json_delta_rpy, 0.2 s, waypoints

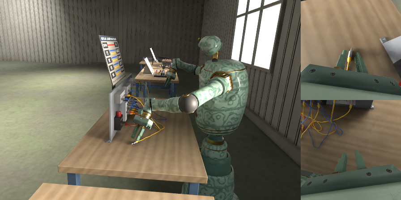R 382 -329 1064, 38 15 -91, 38 -92 1, 25. L 538 364 898, 35 48 -81, 80 -59 0, 26. Base. Camera 390 1470 1429, 6 -96 -27, -100 -8 4

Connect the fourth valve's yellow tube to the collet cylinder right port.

{"right": {"position": {"x": -0.1, "y": 0.0, "z": 0.0}}, "left": {"position": {"x": -0.6, "y": -0.3, "z": -14.6}, "rotation": {"roll": -0.5, "pitch": -0.1, "yaw": 0.0}}}
